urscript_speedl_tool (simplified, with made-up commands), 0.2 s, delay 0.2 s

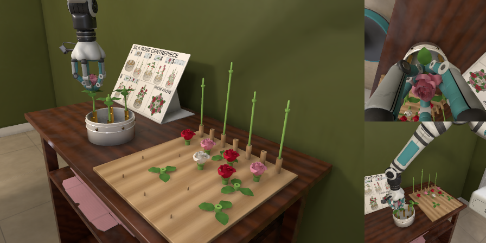R -299 242 901, 3 100 0, 96 -2 28, 8, tips 0 -12 145, 12 -4 145, 7 10 145, -7 10 146, -11 -4 146. Base. Camera 418, 1 37 93, 100 -3 0

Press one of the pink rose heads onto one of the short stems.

speedl(in_tool([-0.004, -0.001, -0.004, 0.00, 0.00, 0.00]), a=5)
rq_move(222)
set_thumb([0.000, -0.028, 0.033])
set_index([0.034, -0.010, 0.056])
set_middle([0.023, 0.027, 0.052])
set_ring([-0.018, 0.029, 0.055])
set_little([-0.034, -0.009, 0.059])
set_base([0.000, 0.000, 0.00])
